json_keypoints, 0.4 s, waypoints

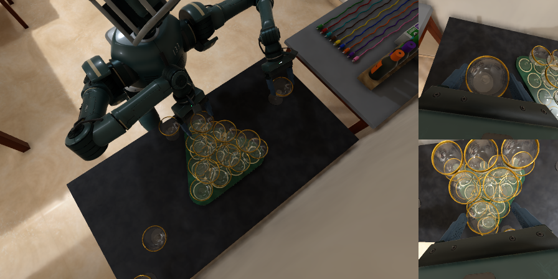R 380 -27 266, 43 7 -90, 16 -99 0, 99. L 434 356 197, 70 -7 -71, -9 -100 1, 86. Base. Camera 665 -207 1044, -26 21 -94, 61 79 1
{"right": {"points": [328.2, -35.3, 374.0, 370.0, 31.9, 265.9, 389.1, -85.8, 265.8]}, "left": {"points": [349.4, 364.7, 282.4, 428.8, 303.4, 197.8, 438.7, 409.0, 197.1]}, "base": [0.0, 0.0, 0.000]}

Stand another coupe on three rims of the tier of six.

{"right": {"points": [387.6, -154.0, 372.5, 438.9, -86.5, 267.3, 451.1, -210.0, 267.2]}, "left": {"points": [380.8, 266.8, 380.7, 445.4, 191.4, 296.1, 477.2, 288.3, 295.6]}, "base": [-0.2, 0.0, 0.000]}
